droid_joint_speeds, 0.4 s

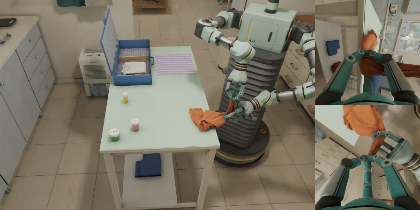R joints 100 10 -96 86 -127 94 99, 591 21 1021, 33 6 -94, -61 77 -17, 0, tips 0 -7 147, 6 6 148, -6 4 147. L joints 76 32 -117 103 -19 -43 -25, 596 15 880, 72 -61 -33, 54 19 82, 0, tips 0 7 148, 5 -1 148, -6 -1 149. Torso joints 376. Base. Camera 1645 232 1855, -63 -40 -66, -54 84 -1

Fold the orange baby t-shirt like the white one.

[0.00, 0.00, 0.00, 0.02, 0.00, 0.00, 0.01, 0.68, 0.000, 0.000, 0.000, 0.000, 0.000, 0.000, 0.000, 0.000, 0.000, 0.00, 0.01, 0.00, 0.01, 0.00, -0.01, 0.00, 0.61, 0.000, 0.000, 0.000, 0.000, 0.000, 0.000, 0.000, 0.000, 0.000, 0.000, 0.000, 0.000, 0.000]
